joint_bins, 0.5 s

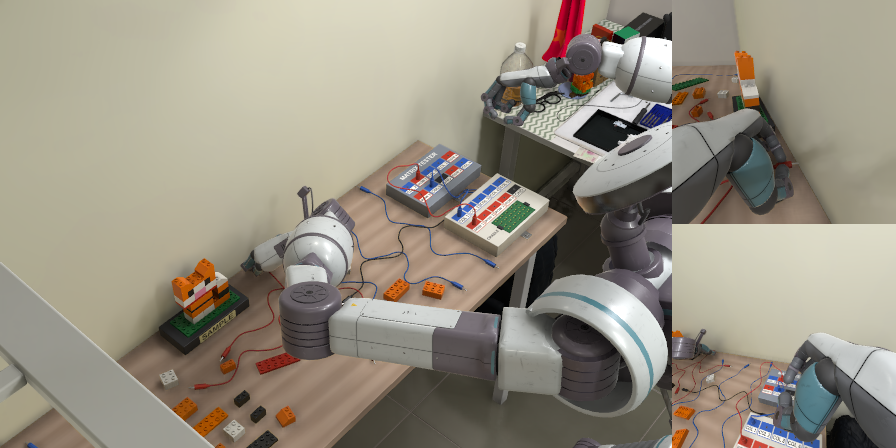R joints 103 91 -70 115 107 -47 30, 636 -399 273, 0 57 -82, 100 1 0, 6, tips 24 39 133, 26 77 135, 9 54 92. L joints 111 29 -104 85 38 -86 160, 918 172 23, 55 -9 -83, -15 -99 0, 0, tips 25 -45 133, 28 -70 136, 9 -56 79. Torso joints 423. Camera -244 1157 1560, 50 -54 -68, -74 -67 -1

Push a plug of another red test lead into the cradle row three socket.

129 128 129 128 128 127 128 13 128 128 128 128 128 128 128 128 128 133 129 126 131 132 127 128 1 128 128 128 128 128 128 128 128 128 127
